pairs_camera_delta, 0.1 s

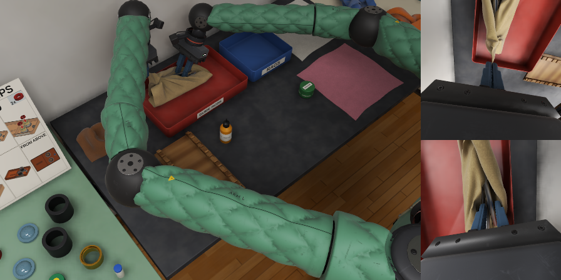R -98 -232 1473, -35 72 59, -73 -61 31, 20. L -202 -207 1324, 0 59 81, 63 63 -46, 1. Base. Camera 1091, 0 -59 -81

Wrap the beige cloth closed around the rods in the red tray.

R: position x=+1 y=-2 z=-2 grip=+4 | L: position x=+0 y=+0 z=-1 grip=+2 | base forward=+0 left=+0 turn_left=+0.0
